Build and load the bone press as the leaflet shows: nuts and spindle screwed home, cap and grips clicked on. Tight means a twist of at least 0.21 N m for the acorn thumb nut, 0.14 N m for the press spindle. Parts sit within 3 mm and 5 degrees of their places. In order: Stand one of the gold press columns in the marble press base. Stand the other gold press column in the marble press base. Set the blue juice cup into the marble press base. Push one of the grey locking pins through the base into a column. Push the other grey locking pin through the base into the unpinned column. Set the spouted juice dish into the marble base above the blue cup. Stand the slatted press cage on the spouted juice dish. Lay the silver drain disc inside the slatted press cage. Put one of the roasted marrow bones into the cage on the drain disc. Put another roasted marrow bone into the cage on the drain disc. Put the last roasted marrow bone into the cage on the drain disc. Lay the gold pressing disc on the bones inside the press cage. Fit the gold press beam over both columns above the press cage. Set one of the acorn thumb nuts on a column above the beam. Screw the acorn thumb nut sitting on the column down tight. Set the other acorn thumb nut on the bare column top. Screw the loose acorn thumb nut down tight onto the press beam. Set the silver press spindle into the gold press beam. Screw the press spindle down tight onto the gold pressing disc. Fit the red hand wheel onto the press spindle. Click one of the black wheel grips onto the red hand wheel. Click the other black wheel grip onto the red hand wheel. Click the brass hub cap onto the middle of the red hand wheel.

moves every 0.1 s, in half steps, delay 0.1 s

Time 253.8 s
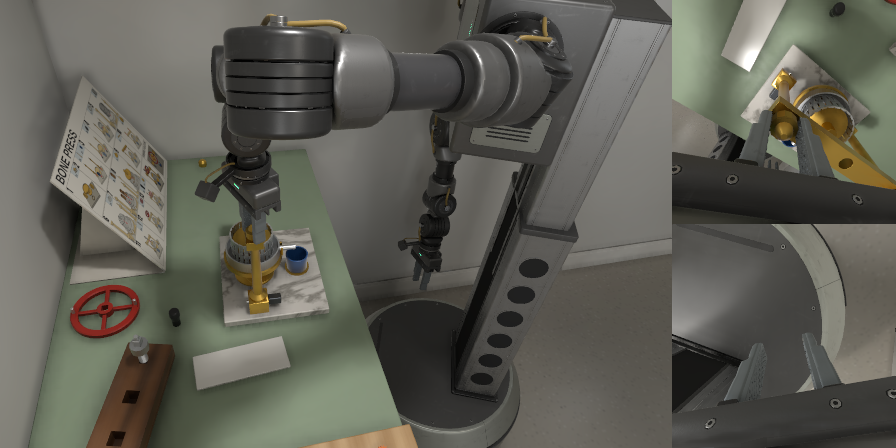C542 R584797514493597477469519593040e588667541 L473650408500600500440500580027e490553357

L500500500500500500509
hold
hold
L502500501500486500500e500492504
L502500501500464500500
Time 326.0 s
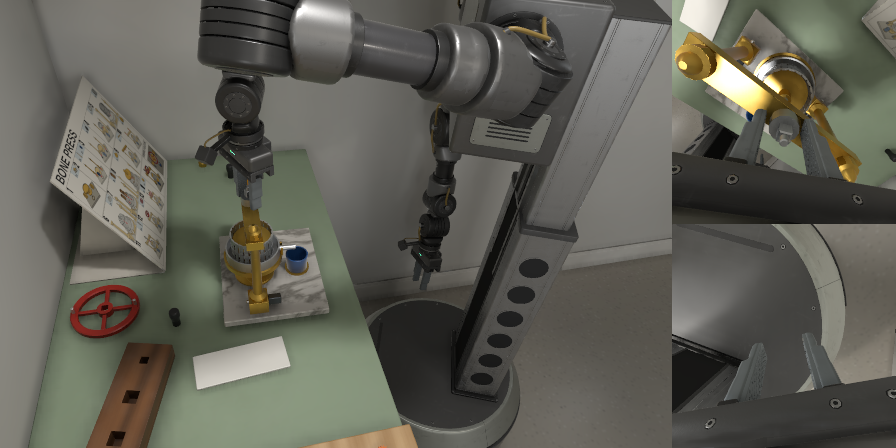C542 R584797514493597477470519593040e588667541 L468650431500600500438500578038e480549380

hold
L500500500
hold
L500498500
L500482500
L500464500500498500500
L501448498
L501440498500498500500
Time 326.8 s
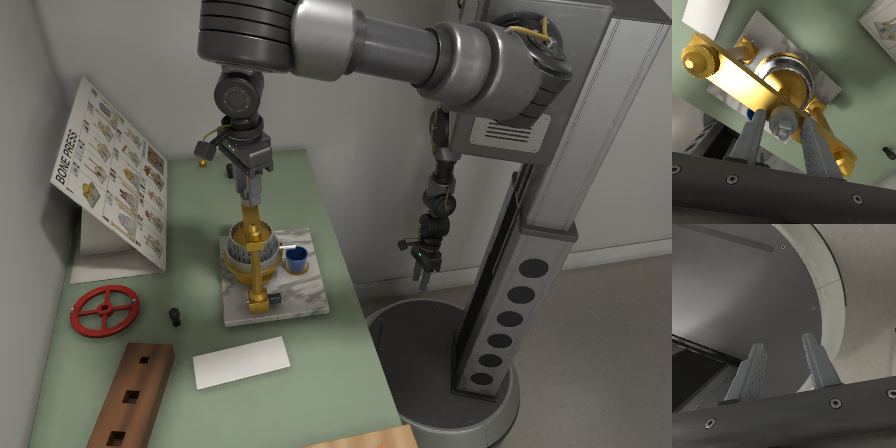C542 R584797514493597477470519593040e588667541 L468645431500600500437500578038e482545379

L500434500e520450494
L500432500500498500500
L500440500
L500454500
L500476500
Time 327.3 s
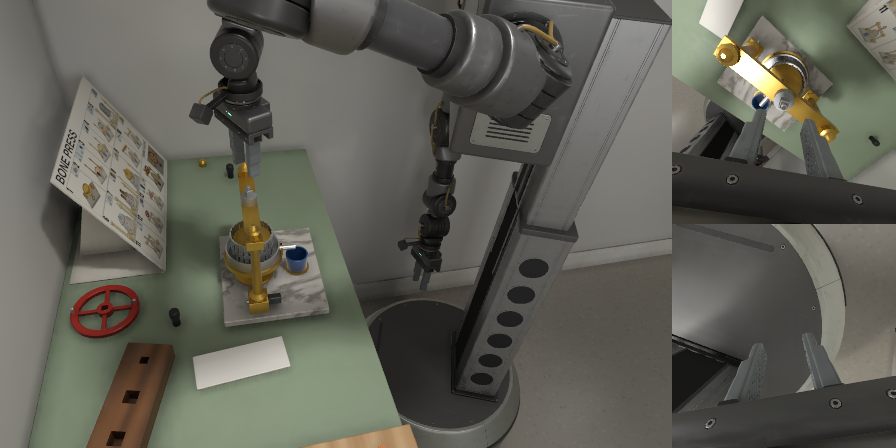C542 R584797514493597477470519593040e588667541 L468629430500600500436500577038e487534377

hold
hold
hold
B500500499
B504500490
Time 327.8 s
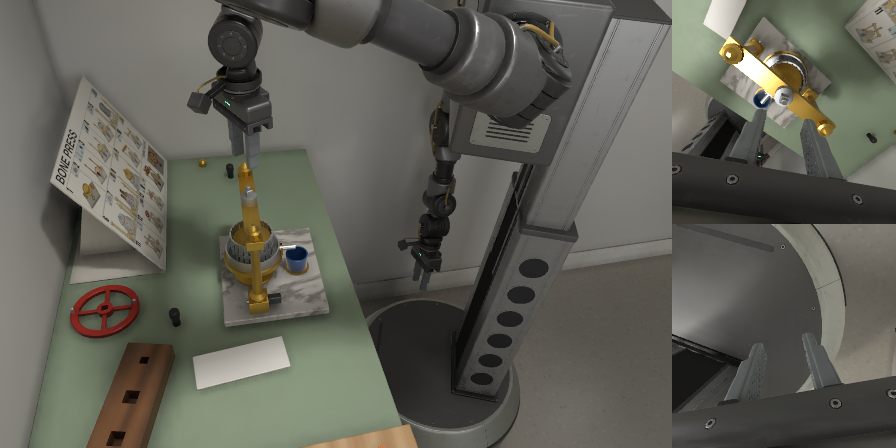C542 R584797514493597477470519593040e588667541 L468627431500600500436500577038e487533377

B511500474
L495500504 B519499456
L493502507 B524499444
L495502508498502499500 B527499438
B527498437
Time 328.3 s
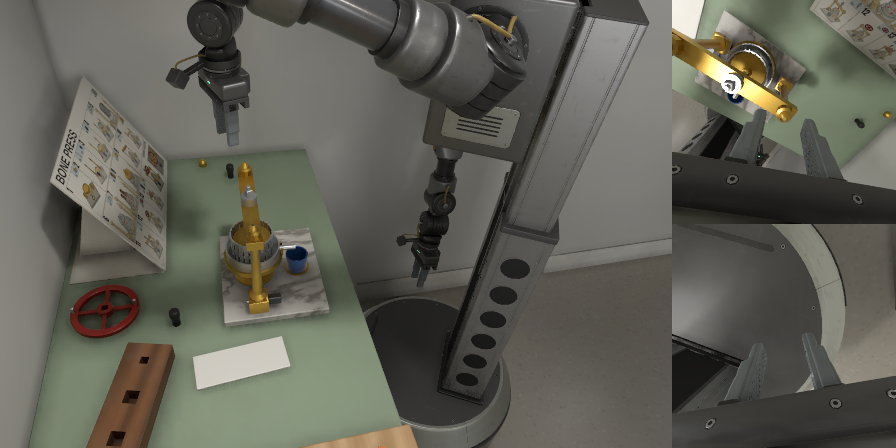C542 R582797518489597479485519597040e590667544 L453627455500600500450500587038e464533399

R503500499 B525499442
B520499455
B513500471
L502498494 B505500487
L503498492
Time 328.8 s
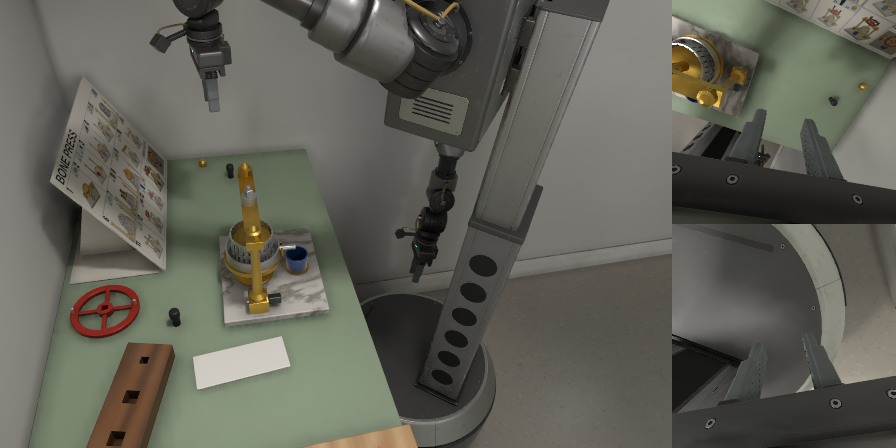C542 R581797522486597480500520598040e593667546 L444627479500600500463501593038e446533422

L504498493502498501500
hold
L499500502500500500500
R499500502
L500500500
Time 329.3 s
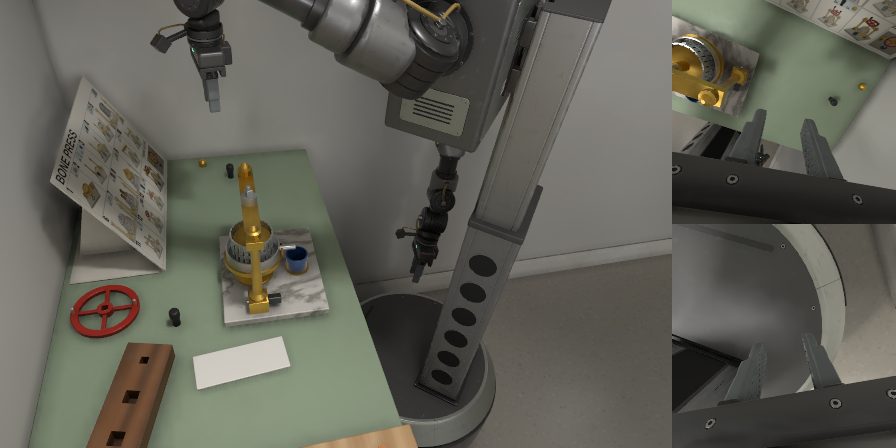C542 R581797522486597481499519598040e593667546 L444627478500600500463500593038e447533421

hold
hold
hold
L499500497500498500500
L499502478500490500500
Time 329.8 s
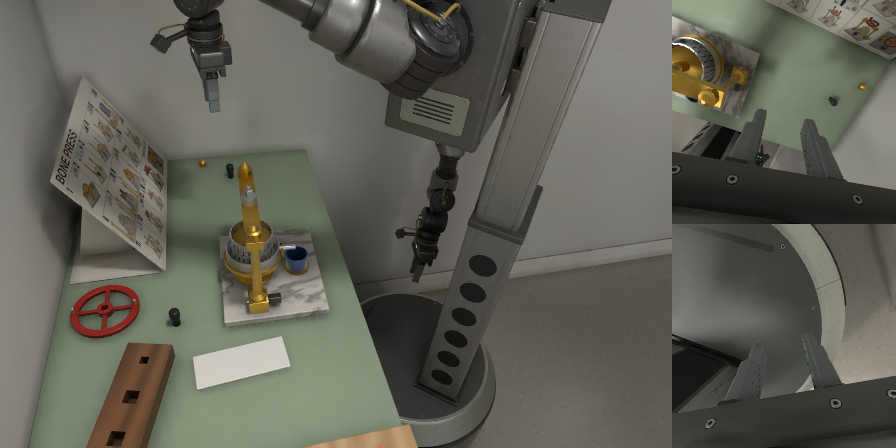C542 R581797522486597481499519598040e593667547 L444627478500600500462500593038e447533421

L497508456500476500500
L492516441500454500500
L490526437500438500508
L486532437500428500500
L485534438500426500500e501528442
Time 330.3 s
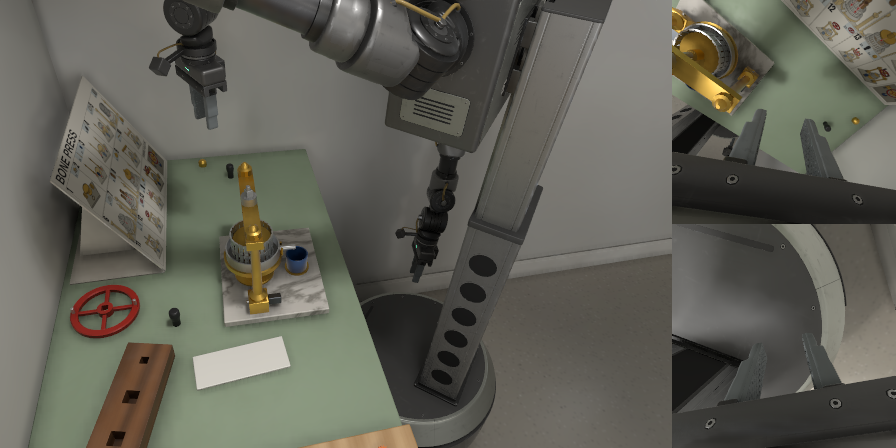C542 R581797522486597481499519598040e593667547 L442632463500600500426500567038e446539407

L483534437500424500500e505528444
L480534438500426500500e505530447
L477536438500426500500
L474538443500426500500
L473540445500426500500
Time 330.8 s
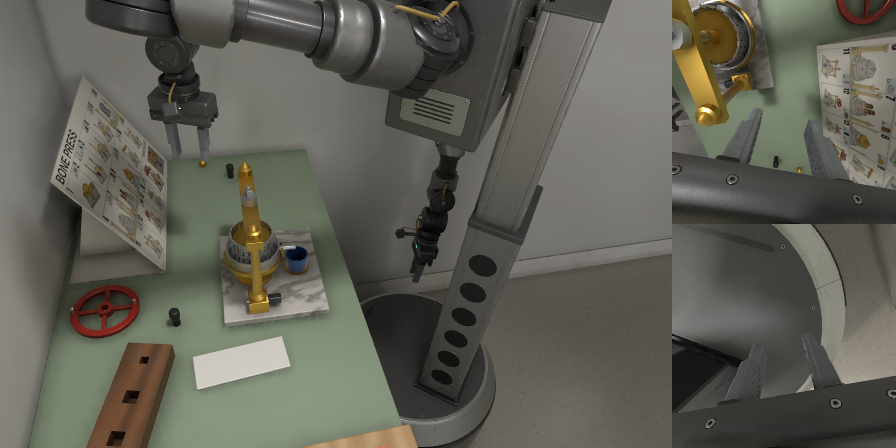C542 R581797522486597481499519598040e593667546 L437641448500600500401500510046e447546395

L473538445500426500500
L470538446500426500500
L469538447499426502500e509524470
L465540450499426502500e508530472
L464540451500426500500e509546468
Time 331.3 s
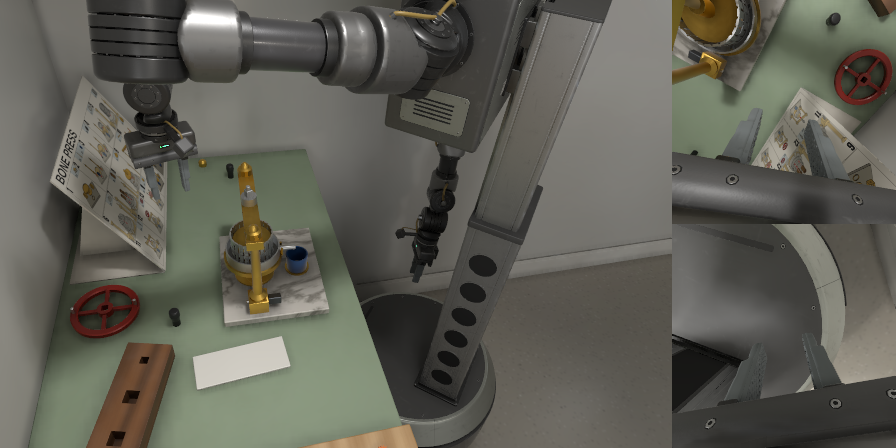C542 R581797522486597481499519598040e593667547 L428652432500600500421500438046e450557382

L464542451500424500500e508542472
L462542452500424500500
L461540454499426502500
L460542458499426502500
L459542460500426500500
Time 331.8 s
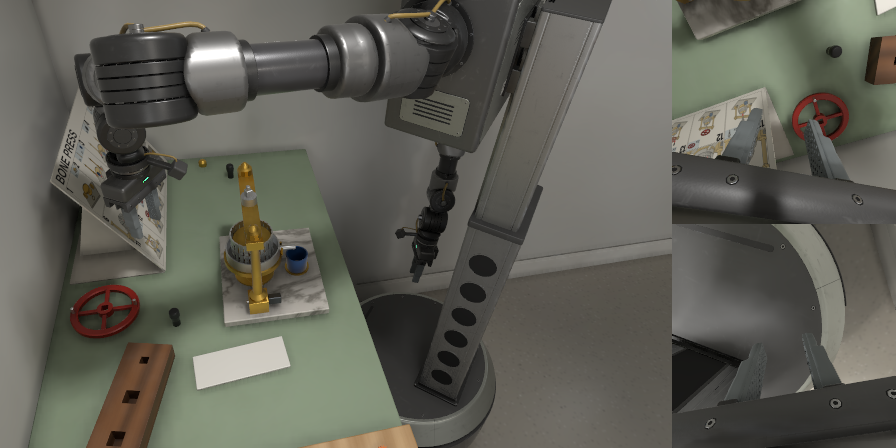C542 R581797522486597481499519598040e593668547 L419663421500600500474500404046e451565378

L456544461500426500500
L456544461499426502500
L456544465499428502500
L456546468499426502500e490528520
L457548471501426503500e489530521
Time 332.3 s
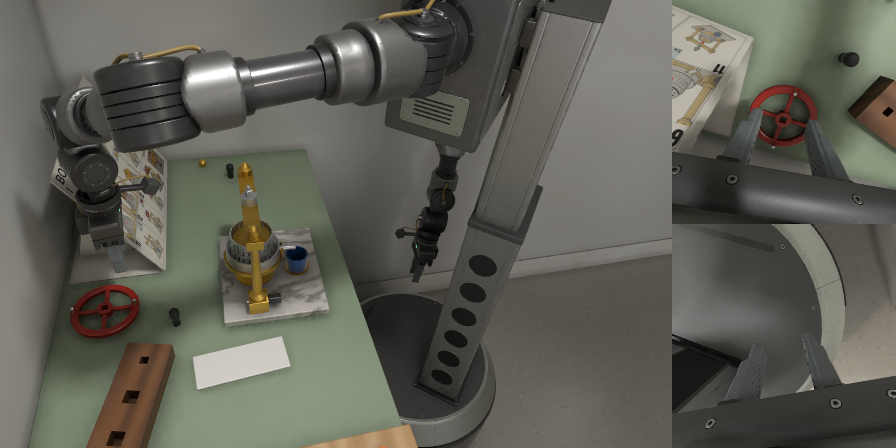C542 R581797522486597481499519598040e593668547 L406676410501600500548500412046e449575380

L458550473501428503500
L461552475500434500500
L470548484500452500500
L481542493499472502500
L492524497499488502500
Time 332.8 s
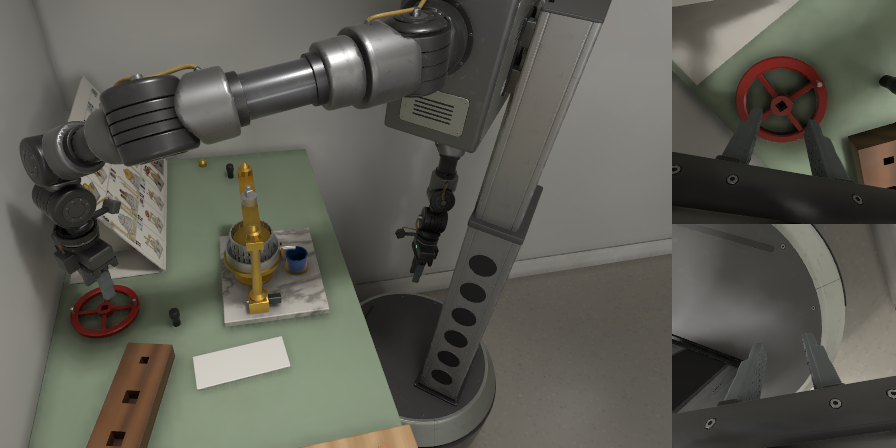C542 R581797522486597481499519598040e593667547 L397689404500600500585500447046e446585388

L498508499
hold
hold
L500516500
L501534498
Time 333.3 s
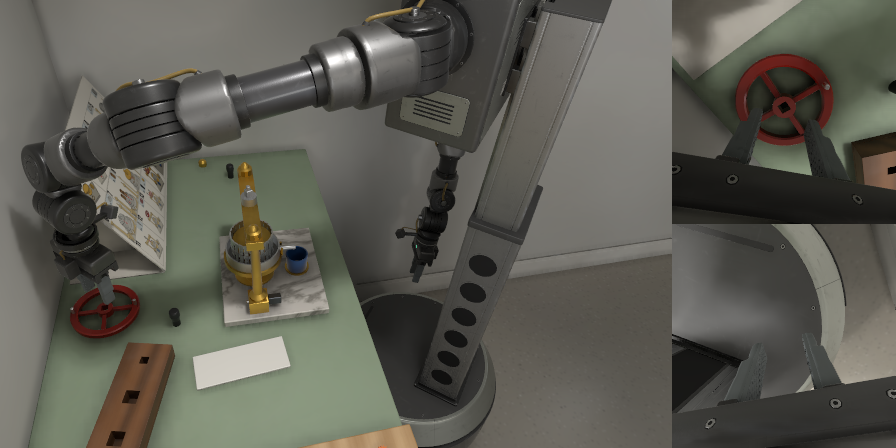C542 R581797522486597481499519598040e593667547 L397691404500600500585500448046e446587389

L501542498
L500542500502500501500
L500538500
L500532500
L499518502
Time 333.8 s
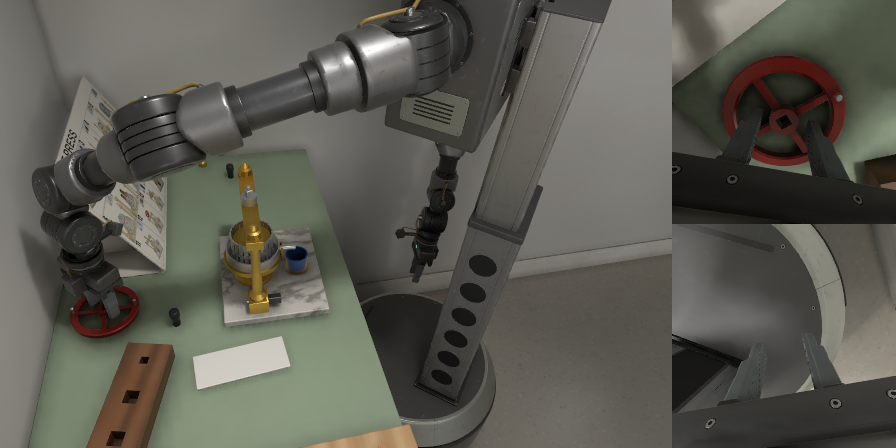C542 R581797522486597481499519598040e593667547 L397702404500600501585500448046e446594393

L500506500
hold
L500498500500500500460
L500498500500500500460
L500500500500500500460
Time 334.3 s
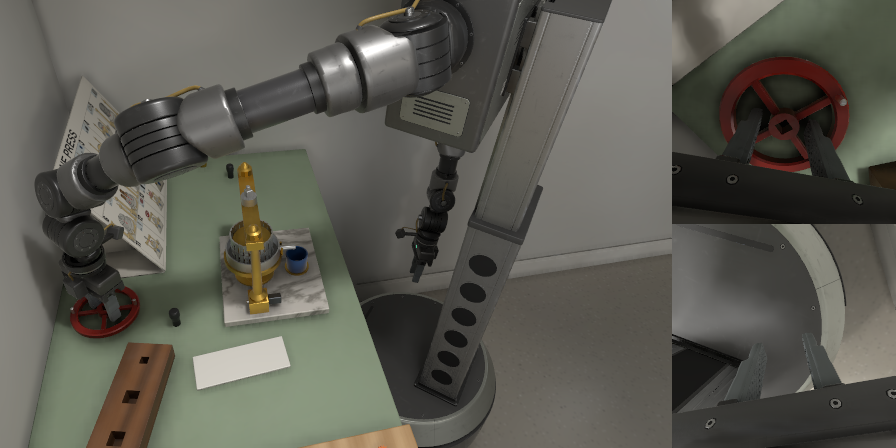C542 R581797522486597481499519598040e593667547 L397703404500600501585501448046e446595394

L500500500500500500460
L500500500500500500490
L500500500500500500490
L500500500500500500490
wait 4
L502476501
L506446502498504499500
L519418503500516500500
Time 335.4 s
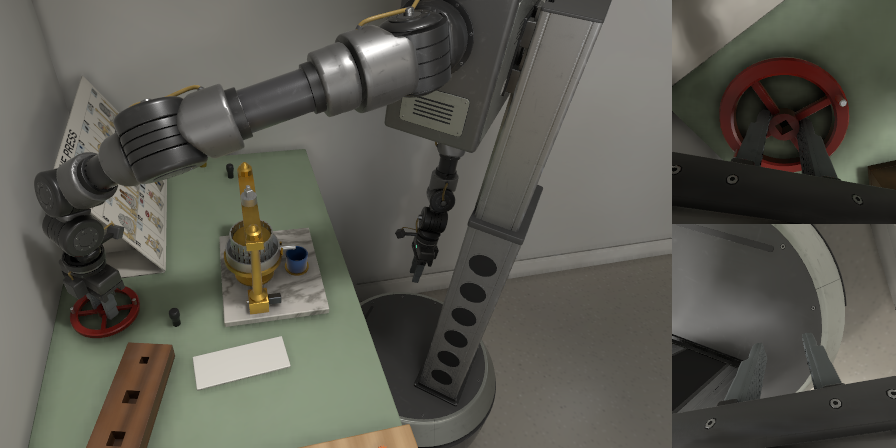C542 R581797522486597481499519598040e593667547 L397700404500600500585501448030e446591391

L535404505500528500500e514424440
L551400509500536500500e522424436
Re499500502 L565404517499540497500
L573412523499540497500
L577416528501542498500
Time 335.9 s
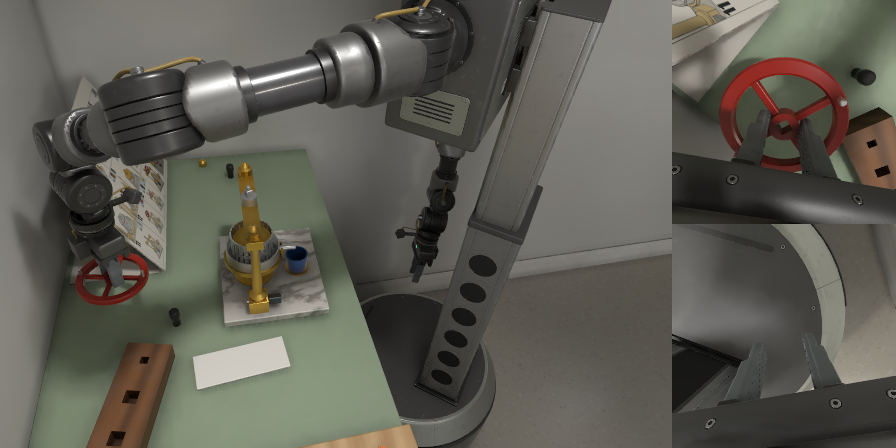C542 R581797522486597481499519598040e593667547 L410675407500600500567500425030e453573374

L577420535501542498500
L579424540499542497500
L576428548499542497500
L575430554499540497500e501466503
L570432561499540497500e492452516
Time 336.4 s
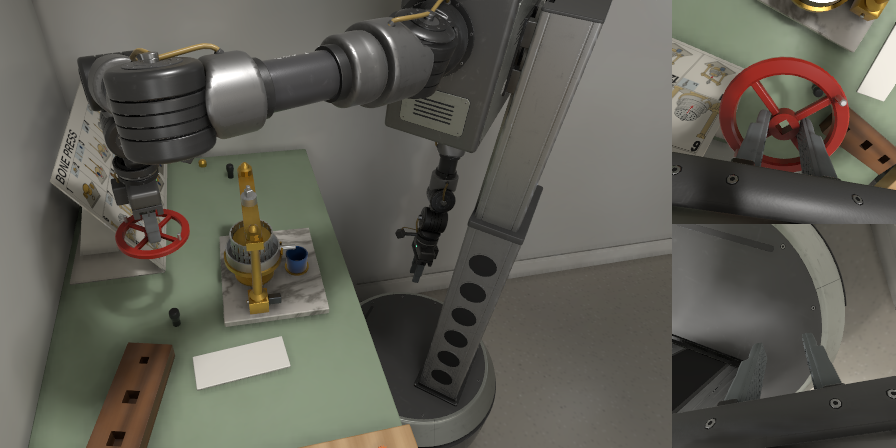C542 R581797522486597481499519598040e593667546 L430655417500600500533500406030e458565368

L566434568501542498500e485444535
L561436576500542500500e478438550
L555438585498542499500e471434565
L548440589499542497500e471434579
L539444596499542497500e476424591
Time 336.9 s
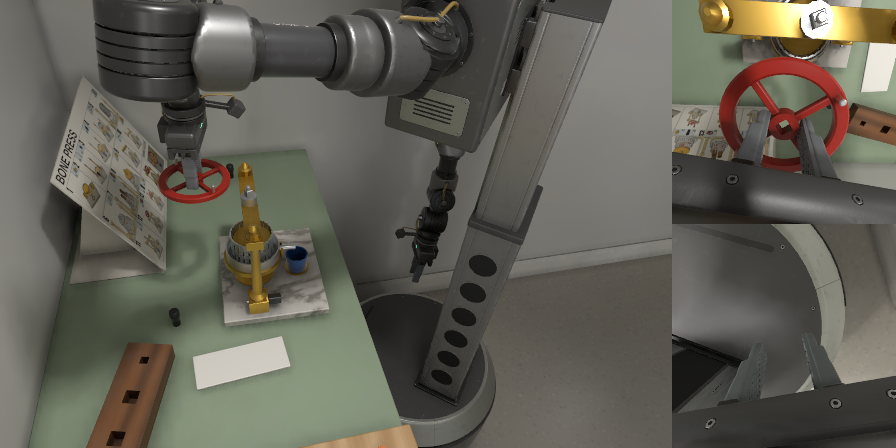C542 R581797522486597481499519598040e593667546 L446638437499600500496500400030e452549382

L530448602499542497500e479424600
L522452604501540498500e485440602
L512456609500542500500
L502464610500542500500
L493476609501540498500
